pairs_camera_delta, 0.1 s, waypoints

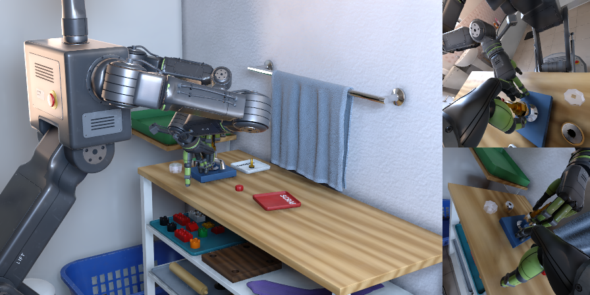R -77 86 2041, 2 94 34, 40 -32 86, 92, tips 15 -7 124, 24 101 125, 6 100 125, -10 40 66, -21 39 60. L -35 -5 2118, 0 96 28, 22 -28 94, 42, tips 15 -18 124, 24 -75 126, 7 -75 125, -10 -40 66, -21 -39 60. Base. Camera 681, 0 -96 -28

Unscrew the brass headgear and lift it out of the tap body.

R: position x=-1 y=+6 z=+0 rotation rx=-1.7 ry=-0.2 rz=+0.6 grip=+2 thumb thumb_x=+0 thumb_y=+0 thumb_z=+0 index index_x=-1 index_y=+0 index_z=+0 middle middle_x=+1 middle_y=+3 middle_z=+1 ring ring_x=+0 ring_y=+0 ring_z=+0 little little_x=+1 little_y=+0 little_z=+0 | L: position x=+0 y=+0 z=+0 rotation rx=+0.1 ry=-0.2 rz=-0.1 grip=-2 thumb thumb_x=+0 thumb_y=-3 thumb_z=+0 index index_x=+0 index_y=+3 index_z=+0 middle middle_x=+0 middle_y=+3 middle_z=+0 ring ring_x=+0 ring_y=-1 ring_z=-1 little little_x=+0 little_y=+0 little_z=+0 | base forward=+0 left=+0 turn_left=+0.0
